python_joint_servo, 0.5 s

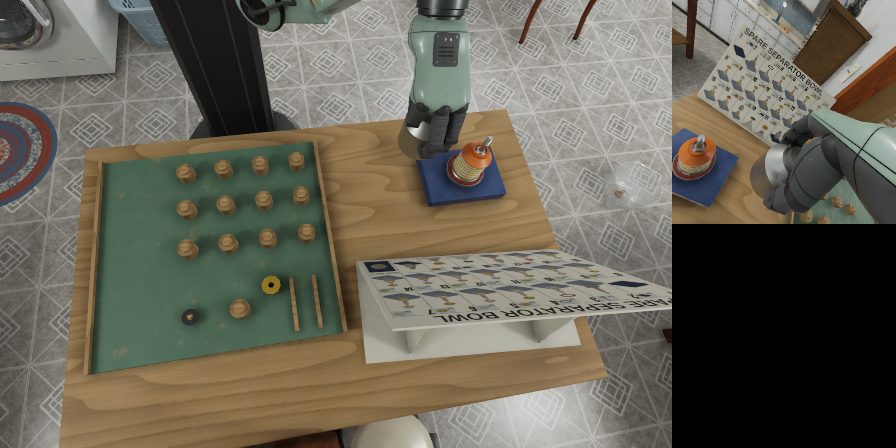R joints -54 26 106 -33 -109 42, 493 404 217, 0 -1 -100, 100 -9 0, 66, tips 20 13 149, 31 97 150, 8 98 150, -14 51 67. Torso joints 737. Base. Camera 821 172 707, -34 11 -94, 15 99 6
arm.servo_j([-0.943, 0.459, 1.855, -0.581, -1.896, 0.725])
arm.gripper.move(0.066)
arm.move_thumb(0.020, 0.013, 0.149)
arm.move_index(0.031, 0.097, 0.150)
arm.move_middle(0.008, 0.098, 0.150)
arm.move_ring(-0.014, 0.051, 0.067)
torso.move(0.737)
base.move(0.000, 0.000, 0.000)

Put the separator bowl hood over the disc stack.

arm.servo_j([-1.052, 0.674, 1.498, -0.600, -1.820, 0.889])
arm.gripper.move(0.051)
arm.move_thumb(0.021, 0.027, 0.148)
arm.move_index(0.030, 0.090, 0.150)
arm.move_middle(0.008, 0.091, 0.149)
